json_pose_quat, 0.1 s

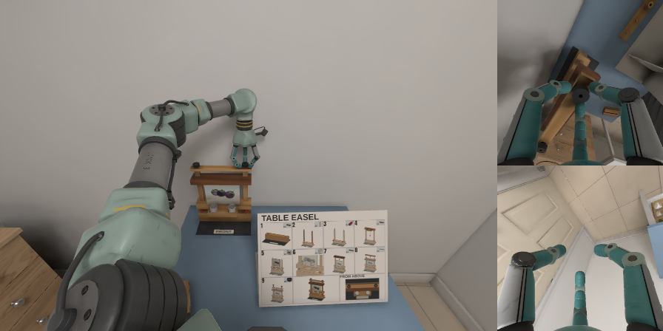R 474 -408 397, 43 -23 -87, 31 95 -10, 51, tips 0 -33 146, 29 16 147, -29 17 146. L 504 554 321, 1 1 -100, 31 -95 -1, 33, tips 0 24 147, 21 -12 147, -21 -12 146. Base. Head 48 31. Camera 86 68 694, 57 64 -51, 74 -67 0
{"right": {"position": [0.474, -0.408, 0.397], "rotation": [0.235, 0.139, 0.958, -0.087], "gripper": 0.051, "thumb": [0.000, -0.033, 0.146], "index": [0.029, 0.016, 0.147], "middle": [-0.029, 0.017, 0.146]}, "left": {"position": [0.504, 0.554, 0.321], "rotation": [0.005, -0.988, -0.154, -0.006], "gripper": 0.033, "thumb": [0.000, 0.024, 0.147], "index": [0.021, -0.012, 0.147], "middle": [-0.021, -0.012, 0.146]}, "base": [0.000, 0.000, 0.000], "head": [0.837, 0.537]}

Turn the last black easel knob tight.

{"right": {"gripper": 0.050, "index": [0.029, 0.016, 0.146]}, "left": {"position": [0.504, 0.555, 0.320], "rotation": [0.005, -0.987, -0.160, -0.005], "gripper": 0.025, "thumb": [0.000, 0.020, 0.147], "index": [0.017, -0.010, 0.147], "middle": [-0.018, -0.010, 0.146]}, "head": [0.834, 0.537]}
